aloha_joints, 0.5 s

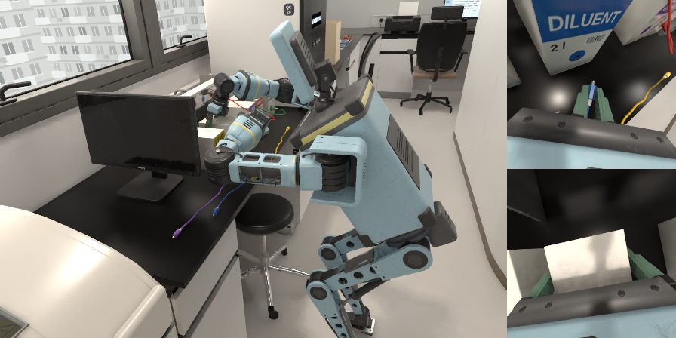R joints 134 25 -80 76 80 -92 50, 669 -140 952, 34 2 -94, 1 -100 -2, 110. L joints 124 12 -82 110 59 -68 67, 488 -130 897, 42 -55 -72, -64 -74 20, 13. Torso joints 274. Base. Camera -68 1191 1504, 34 -82 -45, -93 -36 -6
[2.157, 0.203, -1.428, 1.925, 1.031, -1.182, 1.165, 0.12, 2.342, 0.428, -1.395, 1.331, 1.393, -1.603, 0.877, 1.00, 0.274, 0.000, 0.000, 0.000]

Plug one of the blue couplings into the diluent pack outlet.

[2.161, 0.214, -1.405, 2.023, 0.905, -1.403, 1.566, 0.00, 2.344, 0.428, -1.394, 1.331, 1.394, -1.606, 0.876, 1.00, 0.273, 0.000, 0.000, 0.000]
